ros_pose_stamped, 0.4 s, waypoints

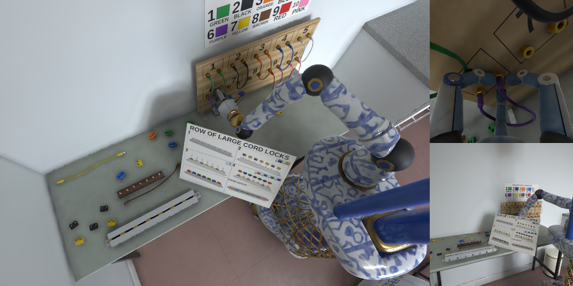R 582 407 136, 96 12 -26, -21 -32 -92, 18, tips 0 -19 131, 14 9 131, -14 8 131. Base. Camera -21 644 1016, 38 -15 -91, -29 -96 4
pose: {position: {x: 0.5818, y: 0.4067, z: 0.1359}, orientation: {x: -0.668, y: 0.430, z: -0.465, w: 0.391}}
gripper: {position: 0.0184}
thumb: {thumb_x: 0.0000, thumb_y: -0.0187, thumb_z: 0.1312}
index: {index_x: 0.0144, index_y: 0.0089, index_z: 0.1306}
middle: {middle_x: -0.0140, middle_y: 0.0077, middle_z: 0.1306}
base: {forward: 0.0000, left: 0.0000, turn_left: 0.000}

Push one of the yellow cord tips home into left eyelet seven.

pose: {position: {x: 0.5367, y: 0.3924, z: 0.1398}, orientation: {x: -0.669, y: 0.430, z: -0.463, w: 0.391}}
gripper: {position: 0.0363}
thumb: {thumb_x: 0.0000, thumb_y: -0.0257, thumb_z: 0.1322}
index: {index_x: 0.0221, index_y: 0.0131, index_z: 0.1323}
middle: {middle_x: -0.0232, middle_y: 0.0127, middle_z: 0.1328}
base: {forward: -0.0001, left: -0.0001, turn_left: 0.001}
